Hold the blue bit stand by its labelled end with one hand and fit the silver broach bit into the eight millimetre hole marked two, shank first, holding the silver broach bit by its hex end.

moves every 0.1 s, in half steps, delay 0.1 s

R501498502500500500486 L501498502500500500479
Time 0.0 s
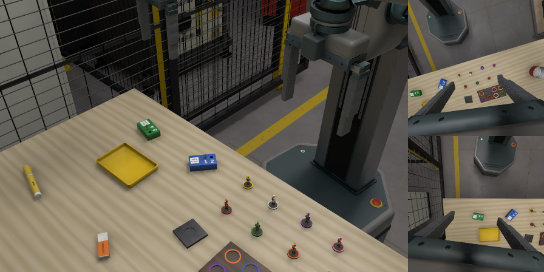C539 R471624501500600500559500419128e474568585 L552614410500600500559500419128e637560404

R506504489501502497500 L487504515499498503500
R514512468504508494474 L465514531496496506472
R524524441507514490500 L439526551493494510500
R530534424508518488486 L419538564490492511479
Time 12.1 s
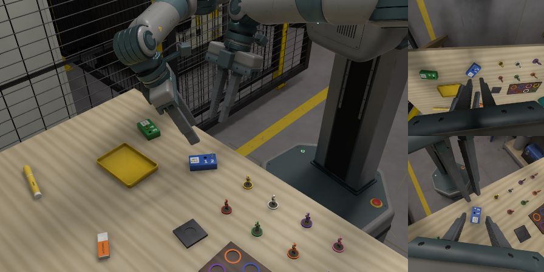C539 R494656449542591505511500401058e498596525 L508650456473591468577500436022e586562423

hold
hold
hold
hold
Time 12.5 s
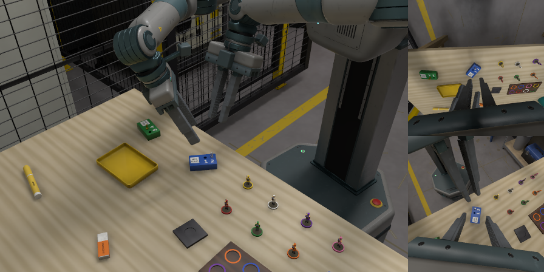C539 R494656449542591505511500401058e498596525 L508650456473591468577500436022e586562423

done
